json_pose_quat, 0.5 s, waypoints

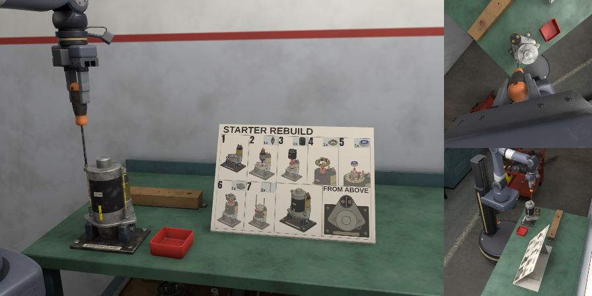R 402 -5 372, 0 0 -100, -21 -98 0, 31. Camera -300 -674 495, 88 38 -27, 39 -92 -2
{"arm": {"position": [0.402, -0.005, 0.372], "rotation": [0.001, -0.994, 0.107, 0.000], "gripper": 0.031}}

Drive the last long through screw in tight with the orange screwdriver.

{"arm": {"position": [0.401, -0.008, 0.366], "rotation": [0.005, -0.882, 0.470, -0.003], "gripper": 0.023}}
